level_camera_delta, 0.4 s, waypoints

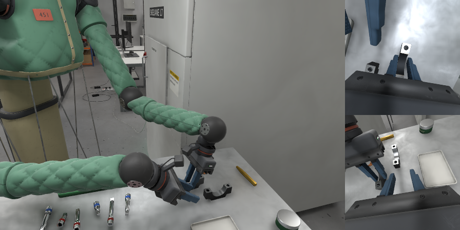R 71 494 501, 74 62 26, 32 0 -95, 40. L 75 533 593, -31 94 -14, -41 0 91, 24. Camera 1412, 1 42 91, 100 -3 0

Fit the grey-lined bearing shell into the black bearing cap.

R500500500 L500500500500500500494
